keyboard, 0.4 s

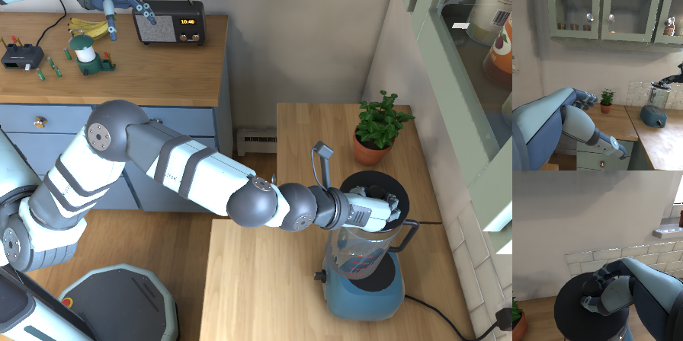R 209 585 372, 40 61 69, 87 -1 -50, 26, tips 13 18 105, 20 56 105, 6 57 105, -9 35 47. L -295 552 825, 46 52 -71, -88 22 -41, 81, tips 13 10 103, 18 -89 104, 3 -89 105, -11 -90 102. Camera 951, 0 81 59, 100 0 0

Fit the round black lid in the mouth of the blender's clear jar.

R> f2 s1 k1 j1 x15 L> a1
